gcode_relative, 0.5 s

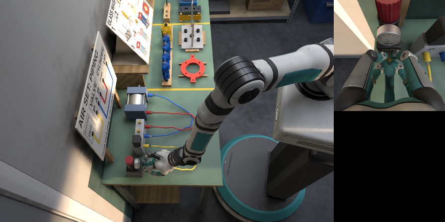R 600 342 68, 73 20 -66, -36 -70 -61, 19, tips 0 -16 147, 15 -5 147, 2 15 150, 13 -17 93, -16 3 150. Base. Camera 354 636 1150, 20 -47 -86, -95 -29 -6

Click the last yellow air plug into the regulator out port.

G91 G1 X-9.7 Y-3.4 Z-3.7 A-0.2 B-0.1 C0.0 S14.1
M100 (middle) 3.4 4.3 2.6
M100 (little) -2.6 1.7 1.0
M100 (base) 0.5 0.1 -0.1
